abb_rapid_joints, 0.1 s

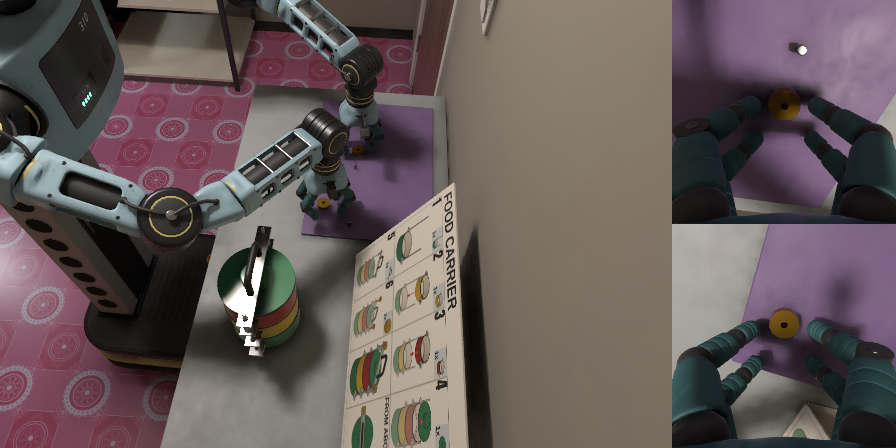R joints 64 10 -70 65 -120 92 -153, 538 -42 38, -1 0 -100, 93 38 -1, 40, tips 19 -28 131, 19 28 131, -19 28 131, -19 -28 131. L joints 81 19 -101 54 -88 74 -132, 591 153 28, 0 0 -100, -98 -22 0, 40, tips 18 28 131, 19 -28 131, -19 -28 131, -19 28 131. Torso joints 690. Base. Camera 619 -664 916, -5 55 -83, 100 10 0
T_ROB_R: MoveAbsJ [63.6,10.1,-69.6,64.8,-119.7,91.7,-152.6], vmax, fine, tool0;
T_ROB_R: g_MoveTo 39.7;
T_ROB_R: Set_thumb [18.6,-28.0,131.2];
T_ROB_R: Set_index [18.6,27.9,131.1];
T_ROB_R: Set_middle [-18.6,27.9,131.1];
T_ROB_R: Set_ring [-18.6,-27.8,131.1];
T_ROB_L: MoveAbsJ [81.5,19.3,-101.1,54.4,-88.4,73.9,-131.7], vmax, fine, tool0;
T_ROB_L: g_MoveTo 40.1;
T_ROB_L: Set_thumb [18.2,28.2,130.6];
T_ROB_L: Set_index [18.6,-28.2,131.0];
T_ROB_L: Set_middle [-18.6,-27.8,131.0];
T_ROB_L: Set_ring [-18.6,28.0,130.9];
Set_torso [690.2];
Set_base [0.0,0.0,0.0];

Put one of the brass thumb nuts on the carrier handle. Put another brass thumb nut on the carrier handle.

T_ROB_R: MoveAbsJ [62.5,10.1,-70.3,64.4,-120.4,89.9,-152.8], vmax, fine, tool0;
T_ROB_R: g_MoveTo 39.6;
T_ROB_R: Set_index [18.6,28.3,131.3];
T_ROB_R: Set_middle [-18.6,28.3,131.3];
T_ROB_R: Set_ring [-18.6,-28.3,131.3];
T_ROB_L: MoveAbsJ [81.1,19.3,-101.3,54.5,-88.7,73.4,-131.5], vmax, fine, tool0;
T_ROB_L: g_MoveTo 40.2;
T_ROB_L: Set_index [18.6,-28.3,130.9];
T_ROB_L: Set_middle [-18.6,-27.9,130.9];
Set_base [0.0,-0.2,0.0];
